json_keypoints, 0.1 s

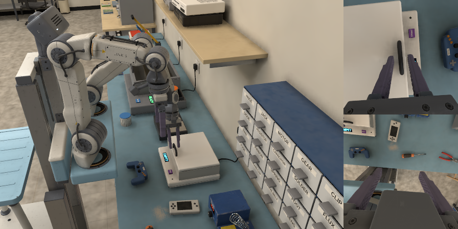R 531 -284 504, 0 0 -100, 0 -100 0, 80. L 649 55 144, 0 -34 -94, -100 0 0, 29. Camera 396 -1164 1104, 17 83 -53, 98 -21 -2
{"right": {"points": [530.7, -284.0, 624.1, 530.6, -234.1, 504.1, 530.7, -334.1, 504.1]}, "left": {"points": [649.2, 95.5, 257.2, 624.2, 54.9, 144.4, 673.2, 54.9, 144.1]}}

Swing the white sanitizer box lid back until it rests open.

{"right": {"points": [530.6, -284.1, 624.1, 530.6, -234.1, 504.1, 530.7, -334.1, 504.1]}, "left": {"points": [649.3, 91.9, 247.0, 624.6, 51.3, 134.1, 673.6, 51.3, 134.0]}}
